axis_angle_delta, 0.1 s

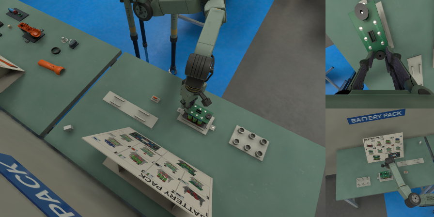R 733 244 100, 0 0 -100, 67 -74 0, 30. Base. Camera 1083 181 757, -44 -6 -90, -10 100 -3

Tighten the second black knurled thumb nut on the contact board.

position: 0.0 0.0 0.1; rotation: 0.00 0.00 1.00 30.5
base: 0.0 0.0 0.0
